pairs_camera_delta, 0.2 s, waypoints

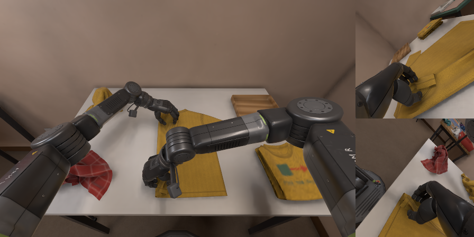R -57 223 523, 20 68 71, -98 14 15, 32, tips 15 23 124, 21 71 125, 4 71 125, -12 71 122, -28 73 109. L -40 17 721, 26 66 70, -97 18 19, 32, tips 16 -23 124, 21 -70 125, 4 -71 125, -12 -71 121, -28 -73 109. Base. Head 0 42. Camera 1346, 0 -69 -72

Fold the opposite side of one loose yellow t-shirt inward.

R: position x=+11 y=+2 z=+3 rotation rx=+0.0 ry=-1.0 rz=+0.9 grip=+1 thumb thumb_x=+0 thumb_y=+0 thumb_z=+0 index index_x=+0 index_y=+0 index_z=+0 middle middle_x=+0 middle_y=+0 middle_z=+0 ring ring_x=-1 ring_y=+0 ring_z=+1 little little_x=+0 little_y=-1 little_z=+0 | L: position x=+4 y=+6 z=+2 rotation rx=-0.1 ry=+0.0 rz=+0.1 grip=-1 thumb thumb_x=+0 thumb_y=+0 thumb_z=+0 index index_x=+0 index_y=+0 index_z=+0 middle middle_x=+0 middle_y=+0 middle_z=+0 ring ring_x=+0 ring_y=+0 ring_z=+0 little little_x=+0 little_y=+1 little_z=+0 | base forward=+0 left=+0 turn_left=+0.0 | head pan=-0.2 tilt=+0.0
